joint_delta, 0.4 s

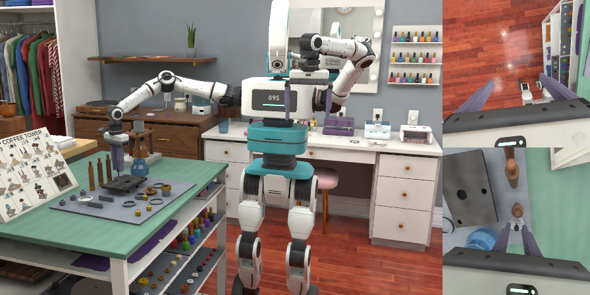R joints -42 112 -1 61 130 -63 -11, 366 -685 60, 0 0 -100, -34 -94 0, 32. L joints 138 25 -123 71 -47 97 -144, 497 195 375, 0 0 -100, 0 -100 0, 128. Torso joints 390. Base. Camera 1993 392 654, -91 -32 -25, -33 94 0

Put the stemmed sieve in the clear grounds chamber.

R493499502499503506498500 L500499500499500501500500
